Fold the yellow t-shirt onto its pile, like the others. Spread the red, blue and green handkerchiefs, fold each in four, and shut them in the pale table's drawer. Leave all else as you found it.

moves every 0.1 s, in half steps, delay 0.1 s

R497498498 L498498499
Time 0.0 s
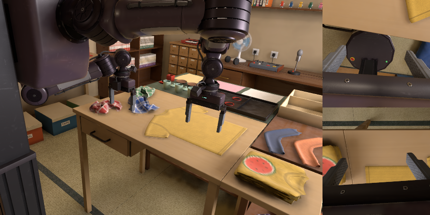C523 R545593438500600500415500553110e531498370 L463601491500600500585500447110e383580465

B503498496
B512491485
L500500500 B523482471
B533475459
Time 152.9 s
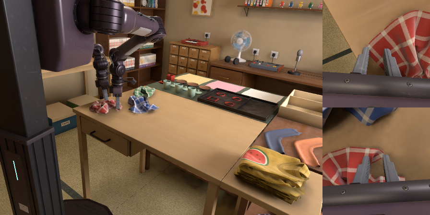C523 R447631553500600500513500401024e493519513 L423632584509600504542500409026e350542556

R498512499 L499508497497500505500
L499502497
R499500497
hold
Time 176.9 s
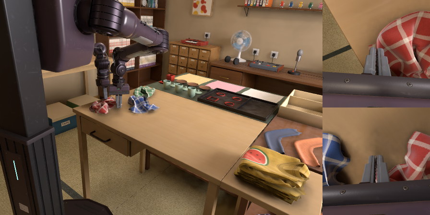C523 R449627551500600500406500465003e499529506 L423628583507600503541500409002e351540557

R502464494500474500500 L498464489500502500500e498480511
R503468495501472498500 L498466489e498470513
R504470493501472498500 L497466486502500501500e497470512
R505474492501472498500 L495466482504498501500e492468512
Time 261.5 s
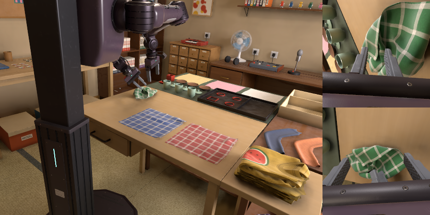C523 R494599608512598517458520411100e518501537 L479620622571569512432572488030e378524582

L517508485500508500500
L517508485500508500500
L516510487500508500500
L517512489
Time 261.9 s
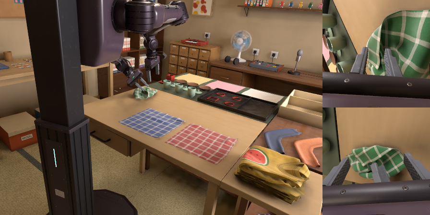C523 R494599608512598517458520411100e518501537 L483622619572569508431572492030e382526582

L518516495
L518518498
L519514500
L519506503
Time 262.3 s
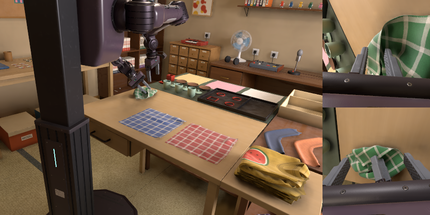C523 R494599608512598517458520411100e518501537 L487626619572569507431572493030e387530580

L519500500
L519494500
L517488499
L513486499
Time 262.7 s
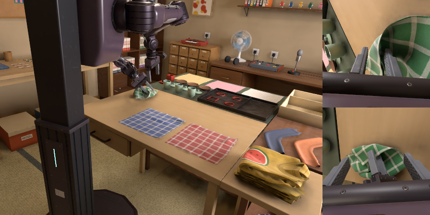C523 R494599608512598517458520411100e518501537 L492627620572569507431572493030e391531579

L510484499
L506484499
L502486497
L499492497
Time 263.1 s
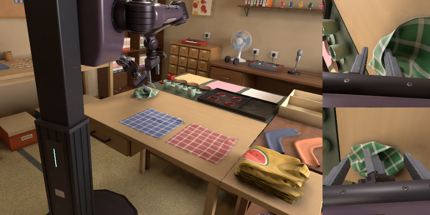C523 R494599608512598517458520411100e518501537 L494624620572569507431572493030e392529579

hold
hold
hold
L501502498
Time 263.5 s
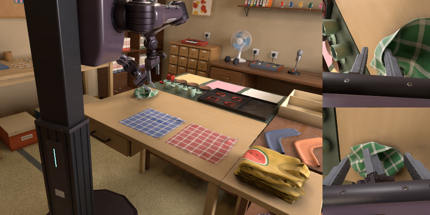C523 R494599608512598517458520411100e518501537 L494623620572569507431572493030e392529579

L504506498
L504508498500502500500
L504508498
L506506499
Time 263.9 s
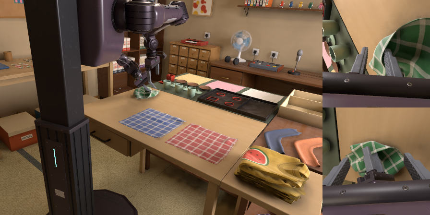C523 R494599608512598517458520411100e518501537 L495625620572569506431572494030e394531578

L507504497
L506504499
L505506496500500500492
L502504497
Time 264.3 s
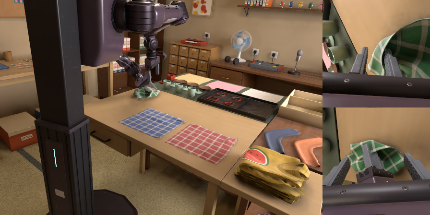C523 R494599608512598517458520411100e518501537 L497627620572569506431572493030e397533576

L497502498502500501488
L494502498
L494502498500500500496
L495502497
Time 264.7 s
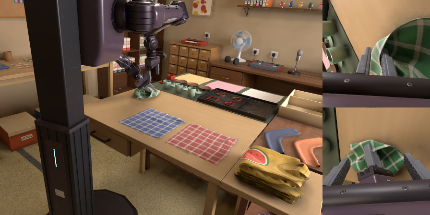C523 R494599608512598517458520411100e518501537 L496628620572570507431572494014e397534576

L496500495
L495500497
hold
hold
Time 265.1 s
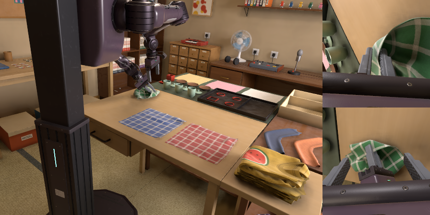C523 R494599608512598517458520411100e518501537 L496628620572569506431572494014e397534576

L498498496501500498486
hold
hold
hold
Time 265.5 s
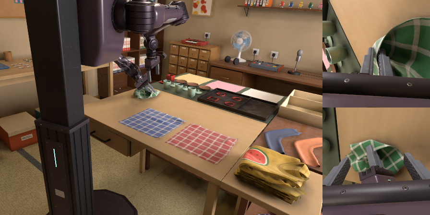C523 R494599608512598517458520411100e518501537 L496629620572569507431572494002e396534576

hold
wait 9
R509494487 L493486500499496504500
R519490474501500498493 L486476500499494509500
R524488470503500499500 L483470501498494511500
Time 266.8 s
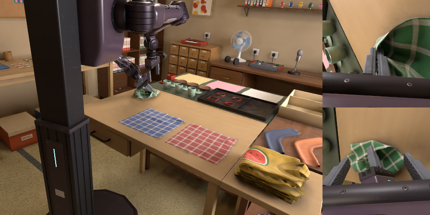C523 R495599607512598517458520411100e521500535 L495627621570571508430571492002e395531578

R523486468503500499486 L482470498498492511500
R526484464 L481468500498492511500
R526484464501500498488 L480466501497492512500e496464509
R526480464 L478464500498492513500e501458510
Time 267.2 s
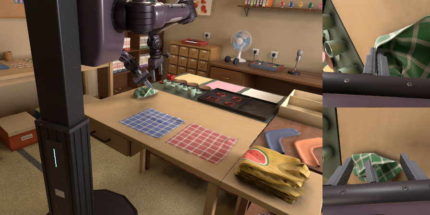C523 R501596600513597518459522412081e530498529 L491620621564576511425565487002e391523581

R522480462501500498493 L477462499498490513500
R521478461 L475462498498488511500
R518474464503500499493 L477458499496486509500
R512474467505500503500 L474456500497484508500
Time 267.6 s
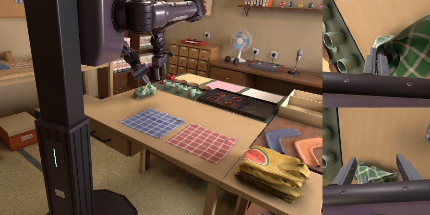C523 R507591592514597520459524412067e537495521 L486612621556582515421558480002e388514584

R509472468507498507494 L472454499497484508500
R506472468510496511500 L469454499496484507500
R504470472511496512500e535494446 L471454498496482507500
R503470473511496512500e530492446 L472452496496482509500
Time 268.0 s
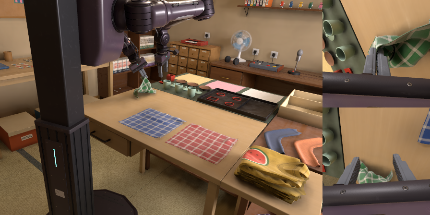C523 R509585585507596526459527413060e546493509 L480602621549585519421553468002e382507585

R501470472510496511500 L470452495496482509500
R497470475510496511500 L470452495497480508500
R497468479510496511500 L469454492497480508500e494466498
R496470481510496511500 L472454489496482507500
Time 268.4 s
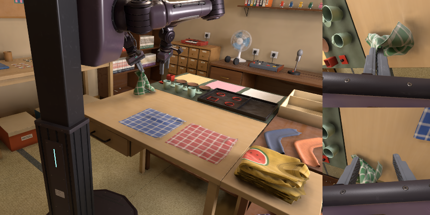C523 R509579580498594534459530414060e552492496 L474592620541588524424547455002e378499585

R493472481509496508500 L474454485496482507500
R492474483509496508500 L472456484497480505500
R492478487507498507500 L472458484499480504500
R494486491 L473458480499480504500
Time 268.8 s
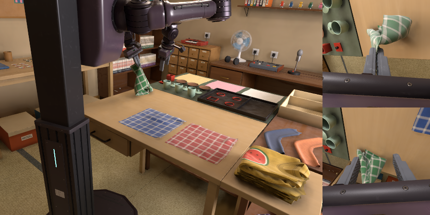C523 R508573576491591540459533415060e555494487 L468582617533590527430543443002e375493584

L471458479498480503500
L471460479498480503500
L473462475498482503500
L473464473499482502500
